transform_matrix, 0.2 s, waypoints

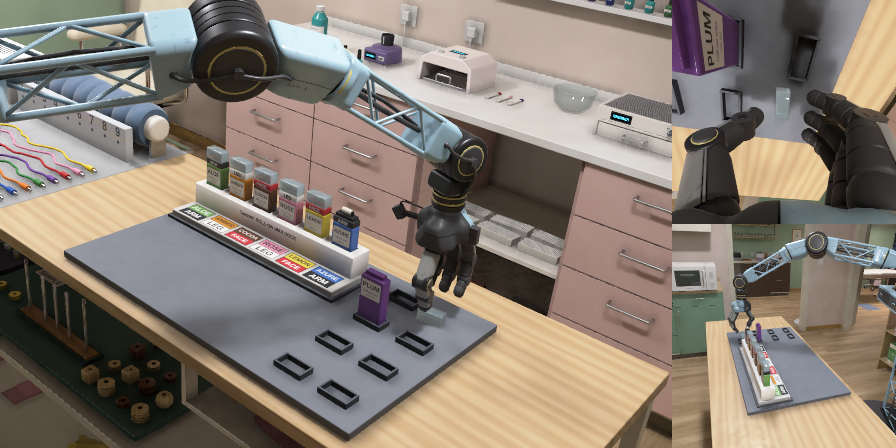R 965 -75 927, 2 1 -100, 86 52 3, 55, tips 0 -40 176, 30 38 178, 0 38 178, -30 39 178. Camera 172 -1129 1692, 43 79 -44, 89 -44 8
matrix: -0.516 0.856 0.025 0.965 0.857 0.516 0.014 -0.075 0.000 0.029 -1.000 0.927; gripper: 0.055; thumb: 0.000 -0.040 0.176; index: 0.030 0.038 0.178; middle: 0.000 0.038 0.178; ring: -0.030 0.039 0.178

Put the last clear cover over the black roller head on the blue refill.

matrix: -0.520 0.854 0.024 0.965 0.854 0.519 0.015 -0.074 0.000 0.028 -1.000 0.912; gripper: 0.037; thumb: 0.000 -0.030 0.176; index: 0.030 0.028 0.178; middle: 0.000 0.028 0.178; ring: -0.030 0.029 0.178
